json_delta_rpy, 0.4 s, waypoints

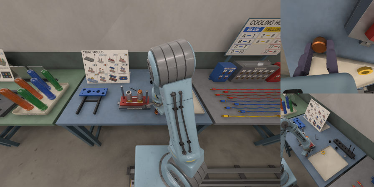R 403 70 22, 0 0 -100, 86 52 1, 29. Base. Head 0 47. Camera 20 185 617, 68 0 -73, 0 -100 0

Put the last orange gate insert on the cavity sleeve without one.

{"arm": {"position": {"x": 0.0, "y": 0.0, "z": 14.0}, "rotation": {"roll": 0.0, "pitch": 0.0, "yaw": -0.5}, "grip": 0.00}, "base": {"forward": 0.0, "left": -0.1, "turn_left": 0.0}, "head": {"pan": -0.1, "tilt": 0.0}}
